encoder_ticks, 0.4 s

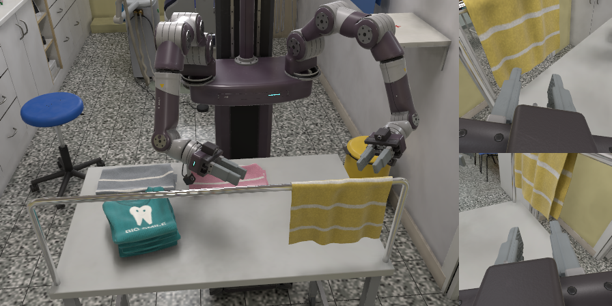R joints 13 47 21 85 -78 -70 11, 598 -104 1003, 52 82 -22, 84 -46 27, 36. L joints 30 44 33 76 -82 -74 10, 587 249 1000, 69 -70 -18, -72 -62 -31, 36. Torso joints 723. Base. Camera 1493 -202 1696, -82 7 -57, 9 100 -1
2199,2588,2288,3010,1155,1249,2171,36,2392,2544,2421,2908,1110,1202,2162,36,723,0,0,2048

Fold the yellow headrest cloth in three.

2122,2629,2264,2958,1290,1294,2269,36,2399,2600,2377,2850,1193,1225,2286,37,723,0,0,2048
